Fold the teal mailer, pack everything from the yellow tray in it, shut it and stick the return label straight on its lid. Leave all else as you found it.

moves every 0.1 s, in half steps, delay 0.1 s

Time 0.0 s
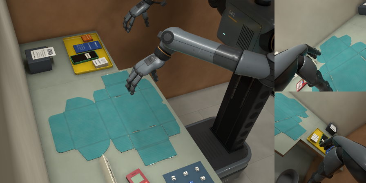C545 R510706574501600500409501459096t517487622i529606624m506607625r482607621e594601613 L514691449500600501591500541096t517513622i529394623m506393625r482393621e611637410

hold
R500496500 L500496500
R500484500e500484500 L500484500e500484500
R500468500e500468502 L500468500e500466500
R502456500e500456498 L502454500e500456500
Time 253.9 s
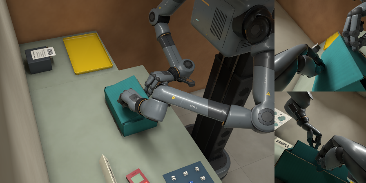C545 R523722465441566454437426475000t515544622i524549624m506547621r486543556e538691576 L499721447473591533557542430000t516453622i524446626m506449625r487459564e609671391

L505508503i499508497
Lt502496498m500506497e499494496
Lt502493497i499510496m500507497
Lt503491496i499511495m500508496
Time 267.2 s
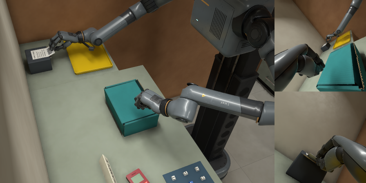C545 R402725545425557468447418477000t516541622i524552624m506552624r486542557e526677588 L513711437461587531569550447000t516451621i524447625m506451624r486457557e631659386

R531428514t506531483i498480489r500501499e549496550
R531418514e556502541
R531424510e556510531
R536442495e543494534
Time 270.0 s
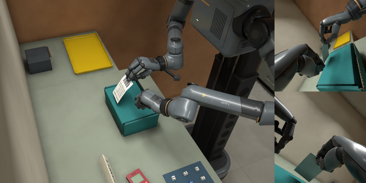C545 R503701464425558468447419477000t517541621i524552624m506551624r486543556e561698578 L514711437461587531569550447000t516451621i524447625m506451624r486457557e631659386

hold
R499500504
hold
hold
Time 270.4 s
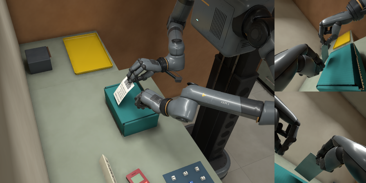C545 R503701463425558468447419477000t517541621i524552624m506551624r486543556e561699576 L514711437461587531569550447000t516451621i524447625m506451624r486457557e631659386

hold
hold
hold
hold
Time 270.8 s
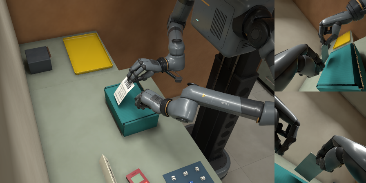C545 R503701463425558468447419477000t517541621i524552624m506551624r486543556e561699576 L514711437461587531569550447000t516451621i524447625m506451624r486457557e631659386

hold
hold
hold
Rt506530484i498478488
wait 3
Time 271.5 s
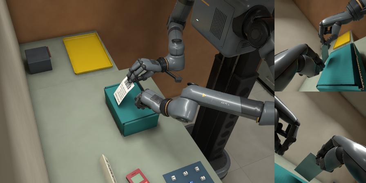C545 R503701463425558468447419477000t517541622i524552624m506550624r486543556e561699576 L514711437461587531569550447000t516451621i524447625m506451624r486457557e631659386

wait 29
Rt505530484i498477487
hold
R500504500502498500500 L497500503500502500500
R500516500509490504500 L488502514499510498500
R501526502513488505500 L480504522497514495500
R505530503 L475504525495516495500
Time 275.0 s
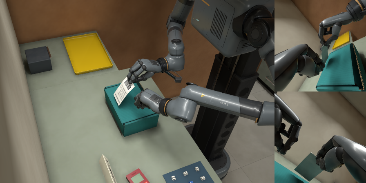C545 R503702463425558467449419473000t517541622i524552624m506550624r486543556e560698578 L513711438462587531567549445000t516451621i524447625m506451624r486457557e629660386

R512530503 L475504527495516495500
R517528504496502499500 L474506528497516497500
R521526507 L473506532497516497500
R523526508499502498500 L473506534497514497500
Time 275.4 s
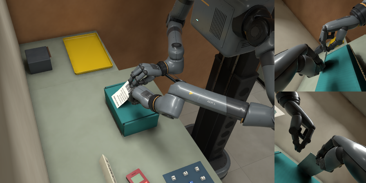C545 R505709464426558467450419470000t517541622i524552624m506550624r486543556e561697579 L507713444469589533561545435000t516451621i524447625m506451624r486457557e619664387

R518528509499502498500 L470506536497512497500
R515528508496502499500 L469510540
R515528508496502499500 L469512540
R515528506498504500500 L474512539500502500500
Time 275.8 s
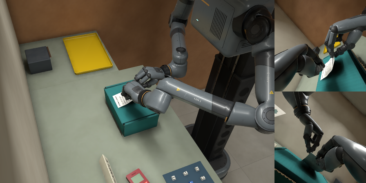C545 R509715466426558467449419472000t517541622i524552624m506550624r486543556e564697580 L501714452474591533557542429000t516451621i524447625m506451624r486457557e609668389

R512524503 L479518534
R506514501 L488532522
L493540511
L499536504
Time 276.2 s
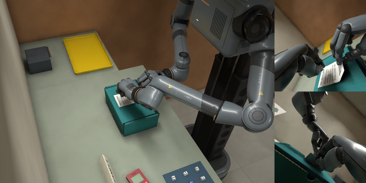C545 R511720467425558467448419474000t517541622i524552624m506550624r486543556e566698580 L496719459475591534556542429000t516451621i524447625m506451624r486457557e603673393

Rt505529485 L500528502
L500524502
L500524500t506473484m500514491
L500528498t506472483m500515491
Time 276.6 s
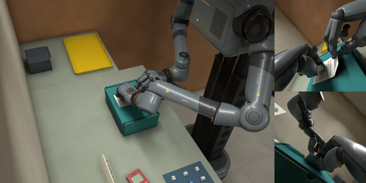C545 R512719467425558468448419474000t517541622i524551624m506550624r486543556e566698580 L496725459474590534556543429000t516451621i524447625m506451623r486457557e602675395

L500534498t507469480i498523488m500516490
hold
hold
R498500500t504526487i498481489m500485490 L500532498
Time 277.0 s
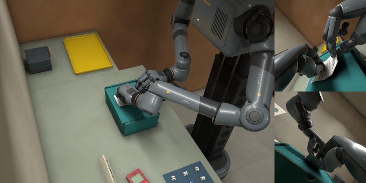C545 R512719467425558468448418474000t517540622i524551624m506550624r486543556e566698580 L496726460472590534555544429000t516450620i524447625m506451622r486457557e602676396

R500498500t501511496i499492496m500493496 Lt507470481
R505500503t500499500i500501500m500501500
R511500505
R515500506i500501500m500501500 Lt506473484i498525489m500515492
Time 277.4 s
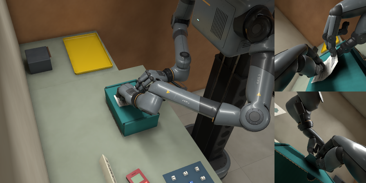C545 R512719467425558468448418474000t517539622i524552624m506551624r486543556e566698580 L496726460472590534555544429000t516450620i524447625m506451622r486457557e602676395

R519498507 Lt505477487i498523490m500513493
R523496508t500500499i500503500m500502500 Lt504481490i498521492m500511495
R527494509t499499499i500504500m500504500r500499501 Li499518492r500500501
R536490513499500498500t499492499i501510500m500511500r500498504 Lt504480489i499518491
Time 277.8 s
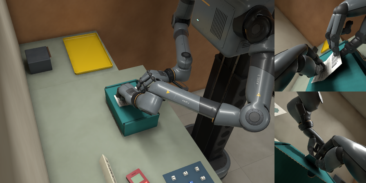C545 R514720468425558468448418474000t517536623i524553624m506552624r486543556e567697581 L496726460472590534555544429000t516450620i524446626m506451622r486457557e602676395

R543488517497500497500t499489500i501512501m500513501r500497506 Lt504484492i499516493m500510496
R522496512t500491501r500498507 Lt505478488i499518491m500513494r500501501
R501500502500502500500t501496501r500499506 Lt505477487i498520491m500514493
R495502497i500502500m500502500r500500504 L504532499t505476486i498520490
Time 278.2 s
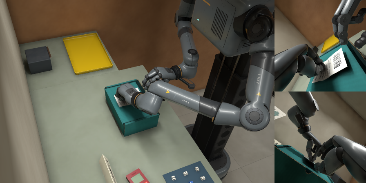C545 R522718471426558467448418475021t516527623i525565624m506565625r487540562e571696584 L495725459472590534555544429000t516450620i524446626m506450622r487458558e602676396

Rr500500503 Li498521490
R493498504t500499500i500502500m500502500 Lt506475485m500515492r500499499
R483482533t500494500i501507500m500507500 L506524501t506474485
R473466565499502498500t500497500i500503500m500503500 L513518505t506473484i498522490m500516492
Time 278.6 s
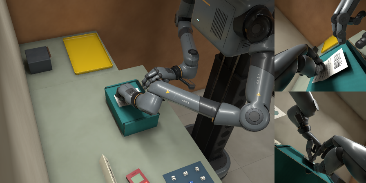C545 R521718471425558468448418476024t517526623i525567624m506567625r487540566e571696584 L495726459472590534555544429000t516450620i524447625m506450622r487458558e602676395

R464462584t500493500i501507500m500507500e484450579 L537518516t506472483i498522489m500516491
R459466589t500498500i500502500m500502500e475440580 L565518527t506472482i498523488m500517490r500500499
R455470586t500493500i501507500m500507500e475436574 L578518532t506471481
R455474573498500500500t500498500i500501500m500501500e493440560 L573518531i498524488
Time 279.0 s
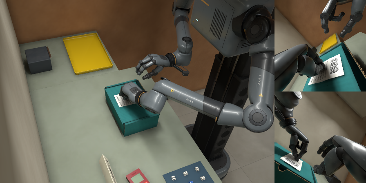C545 R514710488426559468446419476037t517521623i526574625m506574625r487540567e568686600 L501726462472590534555543429000t516450620i524446625m506450623r486457557e607676394

R466480543496500499500t500493500i501506500m500506500e578474524 L542518523t507471481m500517490
R478488523t500493500i501506500m500506500e675502477 L510516517
R482492520500502502500e726508422 L497514514
R482496529501502502500e718496380 L493514513
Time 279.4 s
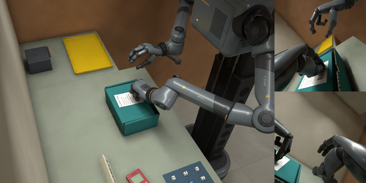C545 R507706498427558466446419478048t517515624i526579625m506579625r487540567e584679605 L510726467473590533556543429000t516450620i524447625m506451622r486457557e614677395

R479500532503502503500e671486364 L491516512e483504504
R478502529502502500500e611482380 L486516513e483504504
R479502526500502498500e561488414 L484514513e483508508
R472496536t500497500i500503500m500503500e535494437 L474514506
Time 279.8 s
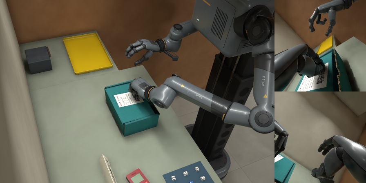C545 R504705504425558467447418477055t517511624i527582625m506582625r487540567e621677580 L508726469473590534555543429000t516450620i524447625m506451622r486457557e611677396

R463488557e518500455 L456514493
R459486562 L441512481
R472490536 L433512473
L433512464
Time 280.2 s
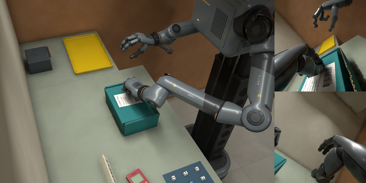C545 R497702515426558467447419477060t517509624i527585625m506585625r487540567e625677571 L500726468473590534555543429000t516450620i524447625m506451622r486457557e604678397

L457512450
L487512437
L519512441
L542514455
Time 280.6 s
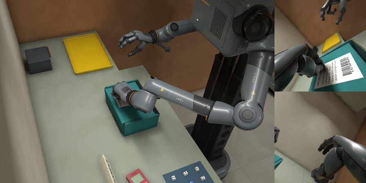C545 R496702517425558467447419477060t517508624i527585625m506585625r487540567e625677571 L491725460474590534555543428000t516450620i524447625m506450623r486457557e598675396

L561516487
L571516514
L575518529
L575514531
